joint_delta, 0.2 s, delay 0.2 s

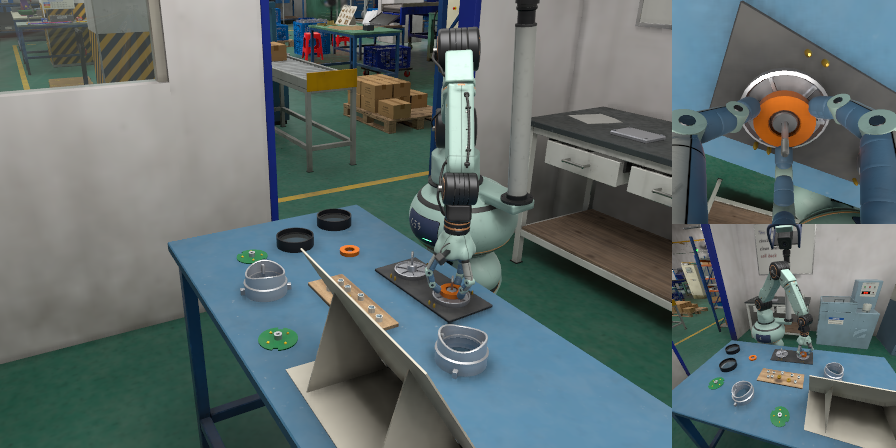R joints -52 38 107 -7 32 148, 288 389 43, 0 0 -100, -1 -100 0, 49, tips 0 -32 146, 28 16 146, -29 16 146. Torso joints 312. Base. Camera 1127 1366 749, -44 -81 -39, -88 48 0

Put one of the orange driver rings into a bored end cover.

R500503500499496501501t500498500i502501500m498501500 B500500500
